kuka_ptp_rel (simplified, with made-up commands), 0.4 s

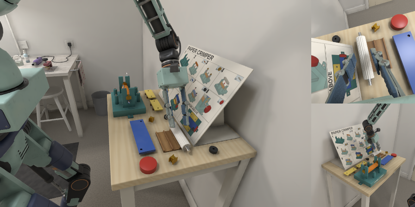R joints -5 48 7 98 -51 53 -43, 539 -68 75, 1 -55 -83, -100 -2 0, 40. Torso joints 391. Base. Camera 329 -490 399, 25 84 -49, 96 -27 2

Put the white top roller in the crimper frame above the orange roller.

PTP_REL {A1 0.15, A2 0.95, A3 0.21, A4 -1.40, A5 1.03, A6 0.80, A7 -0.06}
